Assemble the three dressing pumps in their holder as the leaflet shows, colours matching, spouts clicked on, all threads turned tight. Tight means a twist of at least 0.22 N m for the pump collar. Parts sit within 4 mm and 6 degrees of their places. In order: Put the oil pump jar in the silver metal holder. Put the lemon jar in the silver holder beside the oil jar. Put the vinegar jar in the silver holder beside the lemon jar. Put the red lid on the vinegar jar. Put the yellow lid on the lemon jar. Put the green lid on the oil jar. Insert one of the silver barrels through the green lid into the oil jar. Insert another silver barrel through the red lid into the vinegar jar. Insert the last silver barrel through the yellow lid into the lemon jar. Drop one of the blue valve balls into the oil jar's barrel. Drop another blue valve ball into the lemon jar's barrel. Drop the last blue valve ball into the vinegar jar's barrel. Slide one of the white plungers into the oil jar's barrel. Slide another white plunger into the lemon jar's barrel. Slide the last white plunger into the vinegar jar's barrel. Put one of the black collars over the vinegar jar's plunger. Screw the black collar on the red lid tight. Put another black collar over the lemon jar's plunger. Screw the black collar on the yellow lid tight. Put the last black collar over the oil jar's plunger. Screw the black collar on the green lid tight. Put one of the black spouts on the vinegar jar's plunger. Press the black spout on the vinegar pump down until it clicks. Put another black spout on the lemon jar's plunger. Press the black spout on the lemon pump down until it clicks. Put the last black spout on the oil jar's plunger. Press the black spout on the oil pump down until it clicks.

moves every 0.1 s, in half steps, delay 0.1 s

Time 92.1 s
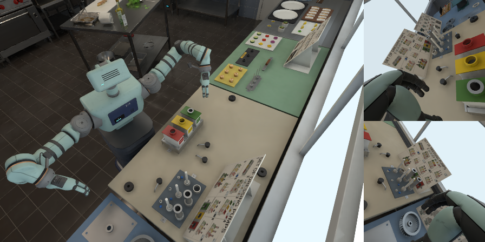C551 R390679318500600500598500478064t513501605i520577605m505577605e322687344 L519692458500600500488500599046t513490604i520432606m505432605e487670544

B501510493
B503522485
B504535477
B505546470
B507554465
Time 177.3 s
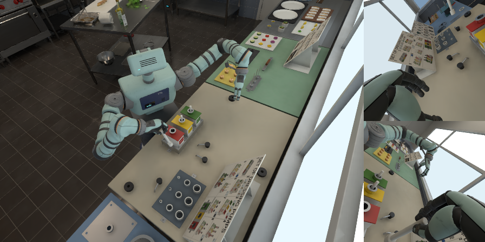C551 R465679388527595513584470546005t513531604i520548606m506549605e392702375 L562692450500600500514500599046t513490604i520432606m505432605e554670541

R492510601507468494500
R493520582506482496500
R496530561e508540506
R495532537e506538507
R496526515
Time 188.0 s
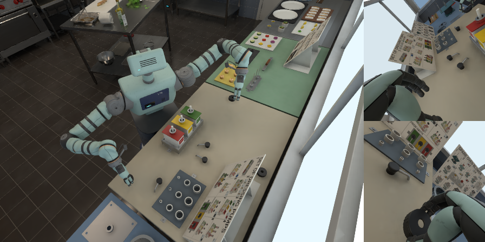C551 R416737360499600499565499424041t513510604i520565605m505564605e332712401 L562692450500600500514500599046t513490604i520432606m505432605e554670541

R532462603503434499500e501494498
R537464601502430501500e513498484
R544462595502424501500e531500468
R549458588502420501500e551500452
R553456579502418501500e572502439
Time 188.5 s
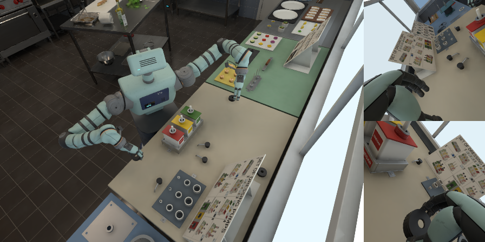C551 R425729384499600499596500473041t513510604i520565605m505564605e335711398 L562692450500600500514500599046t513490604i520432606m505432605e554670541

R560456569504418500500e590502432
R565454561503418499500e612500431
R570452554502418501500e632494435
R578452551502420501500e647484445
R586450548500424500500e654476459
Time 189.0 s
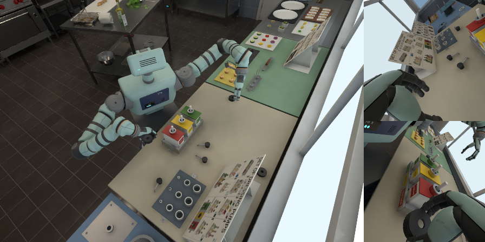C551 R442717403499600499587502549041t513510604i520565605m505564605e362709381 L562692450500600500514500599046t513490604i520432606m505432605e554670541

R587452541499434497500t501526495m501487497
R584456534501448498500
R571462528500462500500
R556468522499474497500
R539476515499486497500
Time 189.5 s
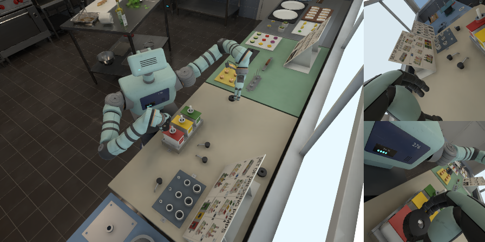C551 R468704413498600498543502590042t512510605i521564605m506564605e404698376 L562692450500600500514500599046t513490604i520432606m505432605e554670541

R525484508501492498500
R512492503
R502496501
hold
hold
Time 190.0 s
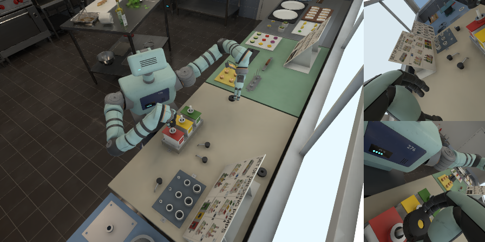C551 R473702415499600499538502592042t512510605i521564605m506564605e408696377 L562692450500600500514500599046t513490604i520432606m505432605e554670541

hold
hold
R496498500
hold
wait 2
R497512501499500497500
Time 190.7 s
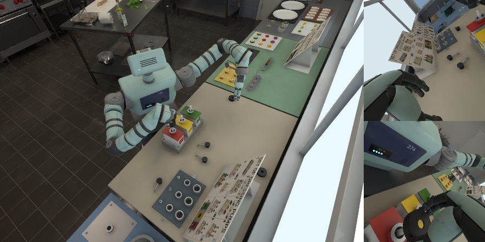C551 R473702415499600499538502592042t512510605i521564605m506564605e408696377 L562692450500600500514500599046t513490604i520432606m505432605e554670541

R497530501500500496500
R497536503e499544502
R497534503t503527494i498487498
R497526501
R497518501
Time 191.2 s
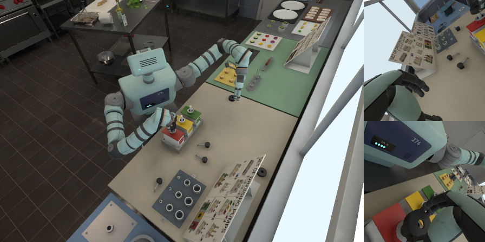C551 R473710415501600499538501592042t512510604i521564605m506564605e407705377 L562692450500600500514500599046t513490604i520432606m505432605e554670541

R497508501
R497500501
hold
hold
R497510501503488499500
R497522501504476500500
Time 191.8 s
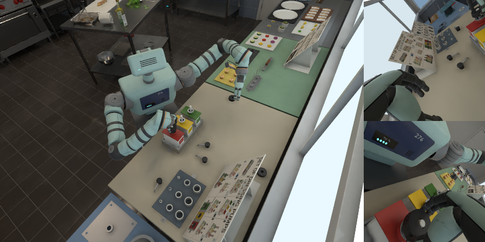C551 R473713415501600499537501593042t513510604i520565605m506564605e407707377 L562692450500600500514500599046t513490604i520432606m505432605e554670541

R497520501502474501500
R497514501500474500500
R497508501500474500500
R497504503500478500500
R497502501500502500500
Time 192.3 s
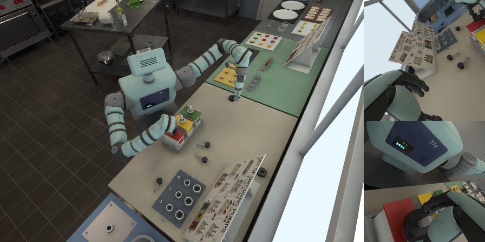C551 R473718415501600501515499599042t513510604i520565605m506564606e410709378 L562692450500600500514500599046t513490604i520432606m505432605e554670541

R497500501500530500500
R497500501498556499500e471526496
R498500499500576500500
R496500498500592500500
R496500498500604500500e443502491
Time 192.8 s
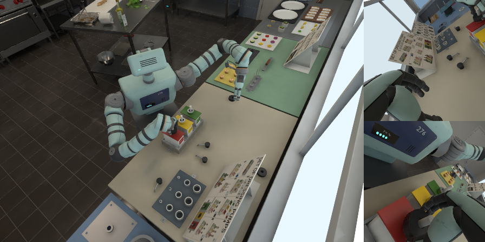C551 R473718415500600500556500583041t513510604i520564605m506564605e401712377 L562692450500600500514500599046t513490604i520432606m505432605e554670541

R496500498501608498500
R496500500501608498500e460462492
R497500501501606498500
R497500501500606500500e501418494
R496500500500608500500
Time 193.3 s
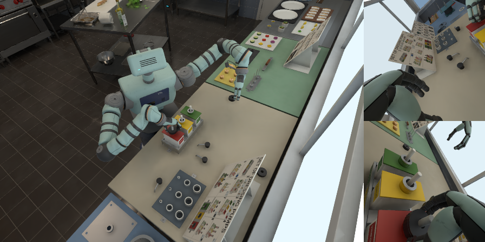C551 R473718415500600499600500496041t512510604i520564605m506564605e394697375 L562692450500600500514500599046t513490604i520432606m505432605e554670541

R497500503499608497500
R497500503498608499500
R495500502500602500500e566370550 Le502498496
R495500502498580499500
R496500500498554499500
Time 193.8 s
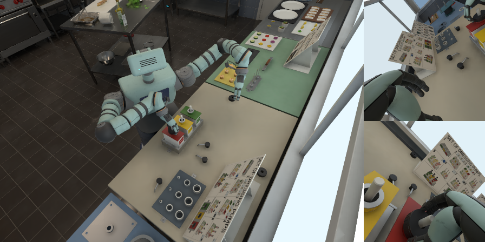C551 R473718415500600499553499415041t511510604i520564605m506564605e408663384 L562692450500600500514500599046t513490604i520432606m505432605e554670541

R496500500500542500500t505526494m499487496
R496500500500538500500
R497500501498524499500
hold
hold
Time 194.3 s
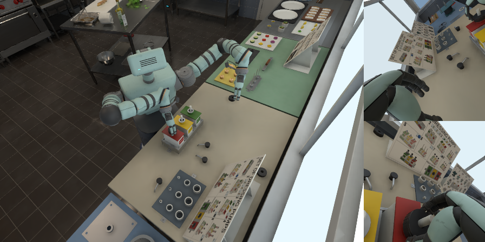C551 R473718414499600498524499403041t513510604i520564605m506564605e413654391 L562692450500600500514500599046t513490604i520432606m505432605e554670541

hold
R497498501
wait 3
R497498501
Rt502526494
hold
hold
R497498501500506500500t501519498i499491499m500491498
R499500502500508500500t500505500i500497500m500497500e505488509
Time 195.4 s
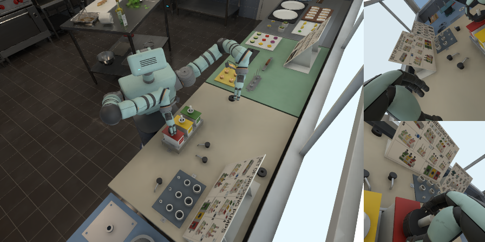C551 R472718414500600498523498403042t514510604i520564605m506564605e413653392 L562692450500600500514500599046t513490604i520432606m505432605e554670541

R499500502501496498500t500499500i500501500m500501500e496490505
R497500501501482498500t501499500i500502500m500501500
R496500500500466500500t501499500i500502500m500502500
R497500501502448501500t500498500i500502500m500502500
R497498501502424501500t500495500i500506500m500507500
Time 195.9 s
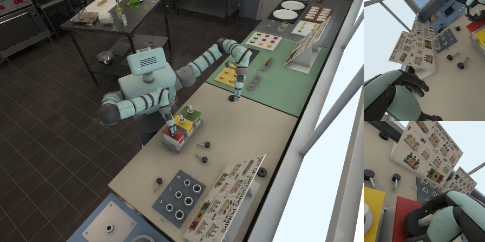C551 R473718415500600499540499408047t514507604i520567606m505566606e408658387 L562692450500600500514500599046t513490604i520432606m505432605e554670541

R497498501502404501500t499496500i500507500m500509500e431624433
R496498500501396498500t499498500i500505500m500506500
R496498500501394498500t499501500
R497498501501394498500e450618481
R497498501503394499500m500499500
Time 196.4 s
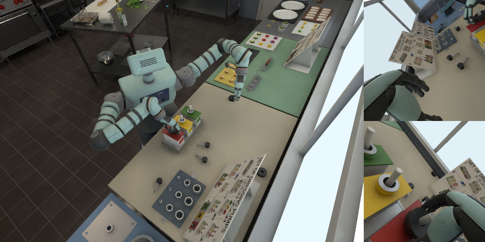C551 R472718415500600499597500478057t513504604i520574606m505574606e391690375 L562692450500600500514500599046t513490604i520432606m505432605e554670541

R498498499502394501500e496584498
R500498500500394500500
R499498502502394501500e541548505
R499498502502396501500
R499496502501410498500
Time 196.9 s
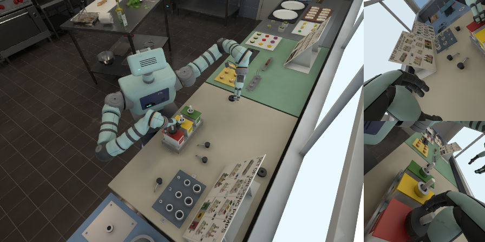C551 R472719414500600500577501564056t513505604i520574606m505573606e394705375 L562692450500600500514500599046t513490604i520432606m505432605e554670541

R497496501500428500500
R497496503499442502500
R497498503500456500500
R497498501498478499500
hold
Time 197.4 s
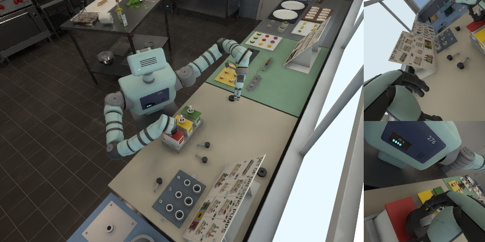C551 R473718415500600501521499598056t513505604i520574606m505573606e406704377 L562692450500600500514500599046t513490604i520432606m505432605e554670541

R497496501500500500500
hold
Rt500503500i500498500m500497500
R497496501t500505500i500496500m500495500
R495494502t500505500m500495500
Rt500505500i500496500m500495500
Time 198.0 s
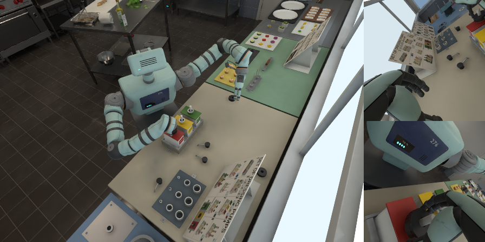C551 R473718415500600500519500598049t513509604i520571606m505570606e406704377 L562692450500600500514500599046t513490604i520432606m505432605e554670541

R496498500500502500500t500505500i500495500m500499500
Rt500499500
R497498501500502500500t500499500i499500500m500498499
R497498501500506500500t500507500i499497500m500494499
R497498501500510500500t501516498i499494499m500492498
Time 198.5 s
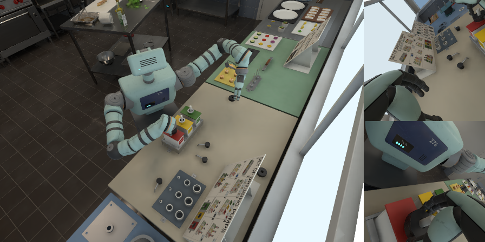C551 R472718415500600500521500598046t513509605i520568606m505568605e406704377 L562692450500600500514500599046t513490604i520432606m505432605e554670541

R497496503500514500500t502521497i499491499m500491498
R497496503500522500500m500491498
R497498503500540500500t502520496i499490499m500489498e477514497
R497498501500558500500
R497498501500580500500
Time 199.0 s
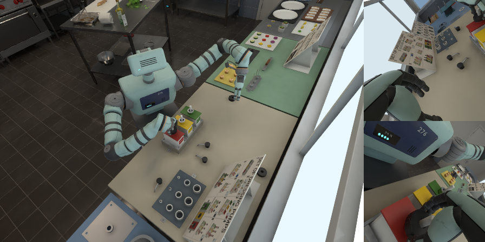C551 R472718415500600500551500586042t512512605i520566606m506567605e400705376 L562692450500600500514500599046t513490604i520432606m505432605e554670541

R497498501498598499500e444486494
R497498503498604499500
R497498503501606498500
R497498501501606498500e485434500
R497498501500606500500
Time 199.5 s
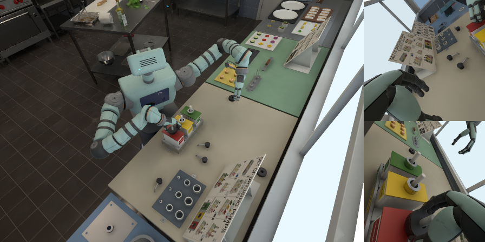C551 R473718415500600500600500504042t512512604i520566606m506567605e390693375 L562692450500600500514500599046t513490604i520432606m505432605e554670541

R499498502500606500500
R499498502500606500500
R497498501498608499500e573382542 Le501500498
R498498499497602501500
R498496499497578501500
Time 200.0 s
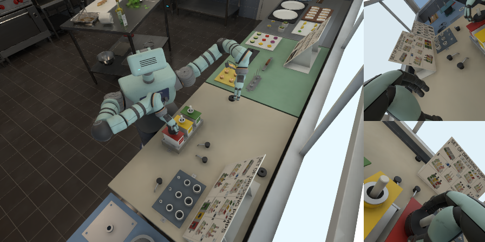C551 R473718415501600501557500418042t512512604i520566606m506567605e405662384 L562692450500600500514500599046t513490604i520432606m505432605e554670541

R496496498497552501500
R496498498499540502500
R496498500499534502500
R497496501500522500500
R497496501500508500500
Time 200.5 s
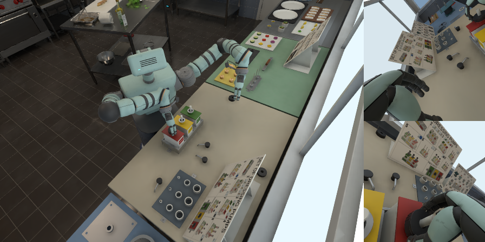C551 R473718415500600500523500403042t512512604i520566606m506567605e412651393 L562692450500600500514500599046t513490604i520432606m505432605e554670541

hold
hold
R497498501500504500500t502515498i500493499m499492498
R497498501500506500500t501505500i500498500m500497500
R497498501500496500500t500499500i500501500m500501500
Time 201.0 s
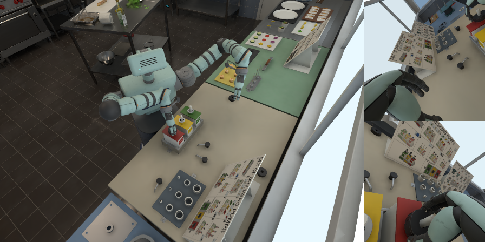C551 R473718415500600500521500402042t512512605i520566606m505567605e413650394 L562692450500600500514500599046t513490604i520432606m505432605e554670541

R497498501500482500500t500499500i499501500e492524479
R496498500500466500500t500499500i500502500m500502500
R496498500500448500500t500498500i500502500m500503500
R497498501500424500500t499495500i500505500m500505500e444588437
R497498501500404500500i500505500
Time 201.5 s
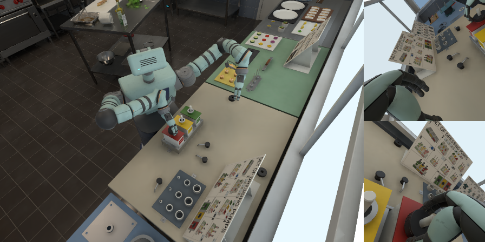C551 R473718415500600500559500420050t513508605i520570606m506571606e405663384 L562692450500600500514500599046t513490604i520432606m505432605e554670541

R496498500501396498500t500497500e428634445
R496498500501394498500
R497498501501394498500
R499498502500394500500e474606489
R500498500500394500500
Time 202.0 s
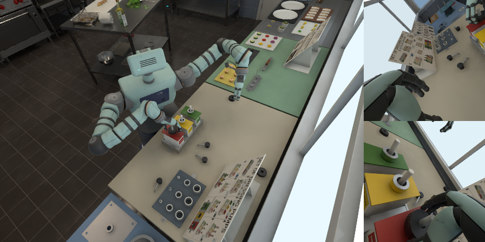C551 R473718415499600499600501508056t513505605i520574606m506573606e390694375 L562692450500600500514500599046t513490604i520432606m505432605e553670541

R500498500503394499500
R499498502503394499500e540548504
R497498501500396500500
R497498501500410500500
R499496502500426500500
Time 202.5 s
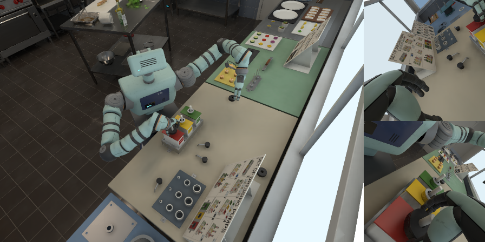C551 R473718415501600500550500587056t513505605i520574606m506574606e400705376 L562692450500600500514500599046t513490604i520432606m505432605e553670541

R498496504499442502500
R497496503499458502500
R497498501500476500500
hold
hold
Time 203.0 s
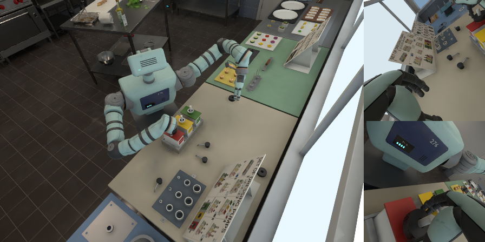C551 R473718415500600500518499598056t513505605i520574606m506574606e407703377 L562692450500600500514500599046t513490604i520432606m505432605e553670541

R494496499t500502500i500499500m500497500
R494494499t500504500i500496500m500495500
R494496499500502500500t500504500m500495500
Rt500504500i500496500m500495500
R496498500500502500500t500504500i500496500m500494500
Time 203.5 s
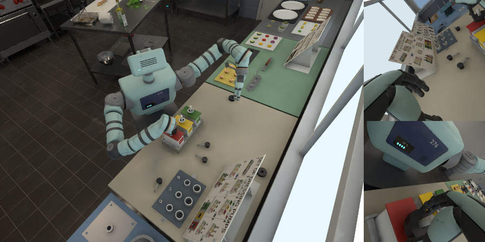C551 R472718415500600500519500598049t513508605i520570606m506569606e406703377 L562692450500600500514500599046t513490604i520432606m505432605e553670541

R496498500500504500500t500504500i500496500m500500499
R497498501498506499500t500499500i500495500
R497498501498508499500i500498500
R497498501500514500500t501506499i500497499m500494499e493512501
R497498501500524500500t501515498i499493499m500491499
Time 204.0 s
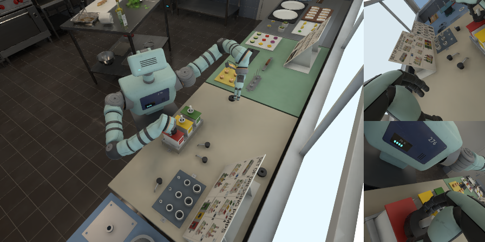C551 R472718415500600500527500596045t513510605i520566606m506568605e405704376 L562692450500600500514500599046t513490604i520432606m505432605e553670541

R497498501500540500500t501520496i499490498m500489498
R496498500500558500500t501519497
R496498500500580500500t502519497i499490499m499489498
R497498501500598500500e444488494
R497498503501604498500
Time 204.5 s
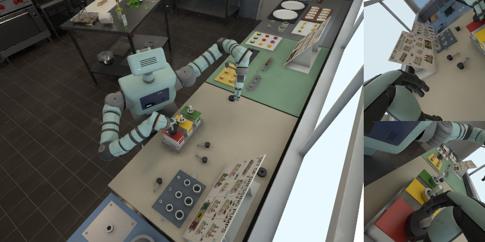C551 R472718415499600500579501561042t512512604i520565605m505567605e393703375 L562692450500600500514500599046t513490604i520432606m505432605e553670541

R497498501501606498500
R497498501500606500500e489432500
R497500503500606500500
R497498501498606499500
R497498501498608499500
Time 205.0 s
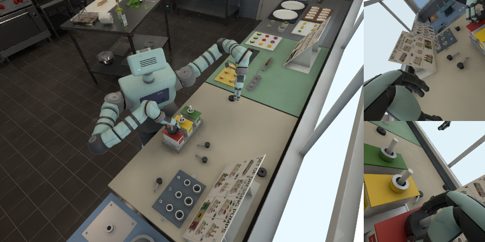C551 R473718415500600500593500465042t513511604i520565605m505567605e393681376 L562692450500600500514500599046t513490604i520432606m505432605e554670541

R497498501500608500500
R498498499500604500500e578388557
R498498499497586501500
R496498500497568501500
R496498500497554501500
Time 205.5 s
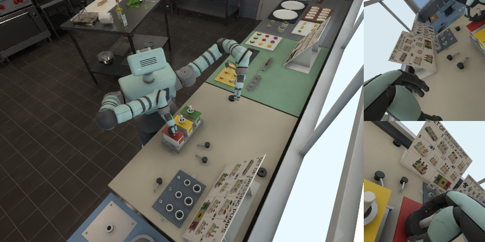C551 R473719415501600500533500406042t513511604i520565605m505566605e410654390 L562692450500600500514500599046t513490604i520432606m505432605e554670541

R496498500499544502500e531448550
R496498500500524500500
hold
R496498500500502500500
hold
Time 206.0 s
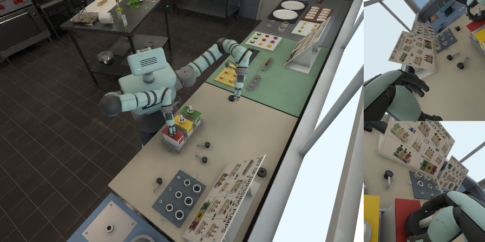C551 R473719415500600500513500401042t513511604i520565606m505566605e414647397 L562692450500600500514500599046t513490604i520432606m505432605e554670541

R497498501t500520496
Rt500515498i499493499m500492498
R497498501500504500500t500505500i500498500m500497500e505492509
R497498501500506500500t500499500i500501500m500501500e506486516
R497498501500496500500t500499500e499492508
R497498501500482500500t501499500i500502500m500502500e489504491
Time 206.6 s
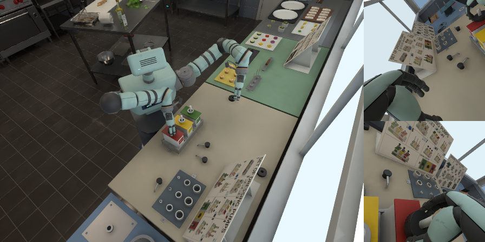C551 R473719415500600500511500401045t513510605i521566606m505568605e414644400 L562692450500600500514500599046t513490604i520432606m505432605e554670541

R496498500500466500500t501498500i500502500m500502500
R496498500500448500500t500495500i500507500m500506500
R497498501500424500500m500505500
R497498501501404498500t499497500e428614415
R497498501501396498500t499499500
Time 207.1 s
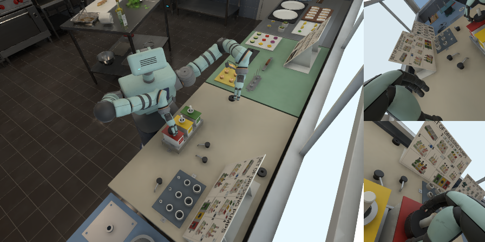C551 R473719415499600500559500419056t513505605i521573606m505573605e401660385 L562692450500600500514500599046t513490604i520432606m505432605e554670541

R496498498501394498500
R498498499500394500500
R497498501500394500500t500501500e454602476
R497496501503394499500
R500498500503394499500
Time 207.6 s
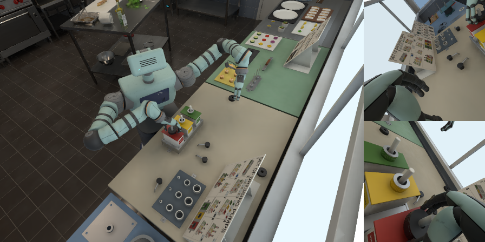C551 R472719415499600499600501508056t513505605i520574606m505574605e387687375 L562692450500600500514500599046t513490604i520432606m505432605e553670541

R500498500503394499500
R499498502502394501500
R499498502502398501500e564536503
R499496502502406501500
R497496503500428500500
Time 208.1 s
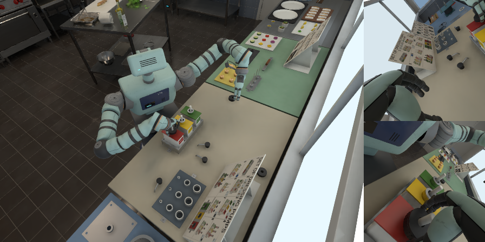C551 R473719415500600500548500588056t513505605i520574606m505574605e399698375 L562692450500600500514500599046t513490604i520432606m505432605e553669541

R497498503500452500500
R497498501499476502500
R497496501499492502500
hold
hold
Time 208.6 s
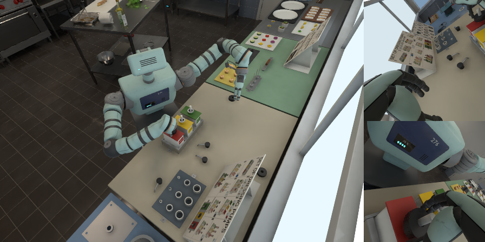C551 R473719415500600500518500598056t513505605i520574606m505574605e404697376 L562692450500600500514500599046t513490604i520432606m505432605e553669541

Rt500502500i500498500m500497500
R495496502t500505500i500496500m500495500
R495496502500502500500m500495500
R496498500t500504500i500496500m500495500
R496500500500502500500t500504500i500495500m500495500
R497498501500504500500t500504500m500498500
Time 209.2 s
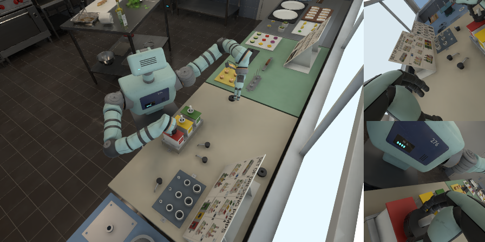C551 R472719415500600500519500598046t513510605i520569606m505568605e404697376 L562692450500600500514500599046t513490604i520432606m505432605e553669541

R497498501498506499500t500499500i500495500m501500500
R496498500498508499500t500504500i499498500m500497500
R497498501501514498500t501512498i499495499m500493498
R498498499501522498500t502520497i499492499m500490498
R497498501500540500500t502520497i499491499
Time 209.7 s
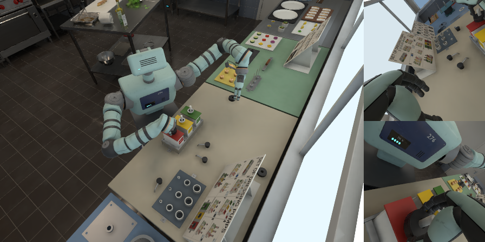C551 R472719415500600500531500595043t512511604i520566605m505567605e401698376 L562692450500600500514500599046t513490604i520432606m505432605e553669541

R497498503500560500500t502520496i499490498m499489497
R495498502500580500500
R497498501500598500500
R497498501501604498500e452460501
R497498503501606498500
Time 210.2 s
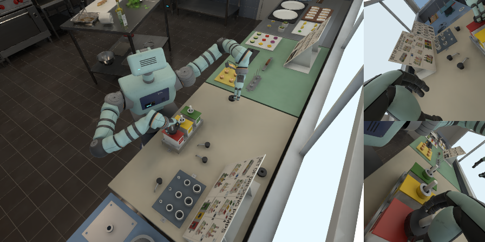C551 R473719415499600499585501552042t512512604i521566605m505566605e390694375 L562692450500600500514500599046t513490604i520432606m505432605e553669541

R497498503500606500500
R499498502500606500500e519422512
R499498502501606498500
R499498502498606499500
R499498502497608501500
